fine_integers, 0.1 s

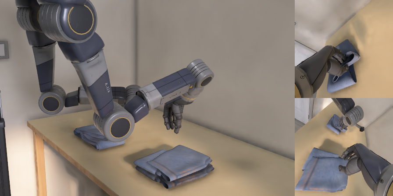R 468 -51 158, 0 0 -100, -1 100 0, 27, tips 15 26 125, 21 68 125, 4 68 125, -13 68 122, -27 70 109. L 395 288 49, -3 17 -98, 18 -97 -17, 16, tips 16 -34 123, 21 -66 125, 4 -64 125, -12 -62 122, -28 -64 110. Base. Camera -105 -971 533, 44 86 -24, 89 -45 1
46823,-5102,15770,93,-31415,-61,2669,1514,2600,12451,2106,6755,12514,443,6784,12532,-1296,6780,12196,-2749,6985,10897,39492,28807,4894,-29549,-2673,260,1579,1559,-3417,12332,2077,-6568,12468,398,-6424,12484,-1205,-6202,12189,-2789,-6384,10956,0,0,0

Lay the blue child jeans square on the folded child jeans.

46815,-5079,15773,93,-31414,-51,2647,1491,2557,12434,2112,6803,12515,394,6860,12549,-1269,6743,12166,-2743,7018,10941,39520,28702,4914,-29580,-2680,219,1793,1516,-3309,12350,2076,-6651,12470,393,-6474,12487,-1206,-6202,12188,-2782,-6372,10958,0,-20,0
